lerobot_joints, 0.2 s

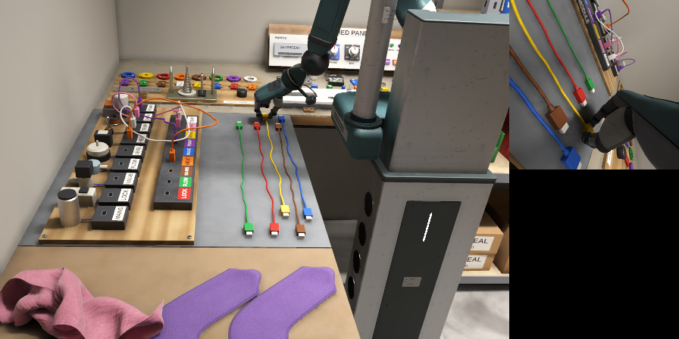R joints -60 25 144 -33 -38, 275 359 17, 43 0 -90, 0 100 0, 4, tips 15 33 124, 16 60 126, 7 44 66. Torso joints 626. Base. Camera -1096 526 608, 87 -9 -49, -7 -100 6
{"j1.pos": -60.3, "j2.pos": 24.8, "j3.pos": 144.1, "j4.pos": -33.0, "j5.pos": -38.2, "grip.pos": 4, "thumb_x.pos": 14.9, "thumb_y.pos": 33.1, "thumb_z.pos": 124.3, "index_x.pos": 16.0, "index_y.pos": 60.4, "index_z.pos": 125.7, "middle_x.pos": 6.6, "middle_y.pos": 44.3, "middle_z.pos": 66.3, "t1.pos": 626.3, "forward.pos": 0.0, "left.pos": 0.0, "turn_left.pos": 0.0}

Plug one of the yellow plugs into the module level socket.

{"j1.pos": -60.4, "j2.pos": 21.0, "j3.pos": 144.6, "j4.pos": -29.6, "j5.pos": -37.8, "grip.pos": 0, "thumb_x.pos": 16.4, "thumb_y.pos": 43.6, "thumb_z.pos": 121.3, "index_x.pos": 17.5, "index_y.pos": 49.4, "index_z.pos": 122.7, "middle_x.pos": 6.6, "middle_y.pos": 44.3, "middle_z.pos": 63.3, "t1.pos": 626.3, "forward.pos": -0.1, "left.pos": 0.0, "turn_left.pos": 0.0}
